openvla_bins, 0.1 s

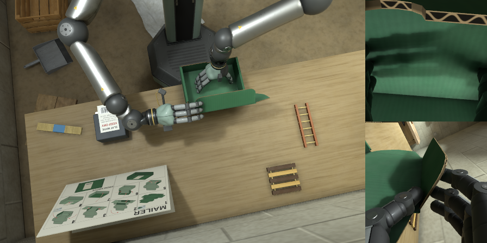R 55 -41 954, 99 -15 3, 5 13 -99, 7, tips 0 -13 144, 23 21 148, 0 12 146, -23 12 146. L 139 -166 1185, 0 39 92, 99 -16 7, 126, tips 0 76 145, 23 -75 146, 0 -74 147, -23 -74 147. Base. Camera 2009, 0 -20 -98

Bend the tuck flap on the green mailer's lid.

128 130 131 107 131 127 16 128 127 129 128 128 128 128 128 128 128 128 128 128 128 128 128 128 128 239 128 127 128 128 128 128 128 128 128 128 128 128 128 128 128
